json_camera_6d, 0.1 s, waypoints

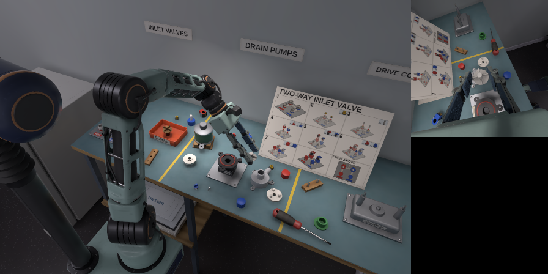R 157 51 969, 60 76 26, -48 60 -64, 43. Base. Camera 868, -2 -74 -68
{"arm": {"position": [0.157, 0.051, 0.969], "rotation": [0.639, -0.259, -0.724, -0.482, 0.598, -0.640], "gripper": 0.043}, "base": [0.000, 0.000, 0.000]}

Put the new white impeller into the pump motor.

{"arm": {"position": [0.097, 0.011, 1.000], "rotation": [0.703, -0.341, -0.624, -0.306, 0.647, -0.698], "gripper": 0.033}, "base": [0.000, -0.001, 0.000]}
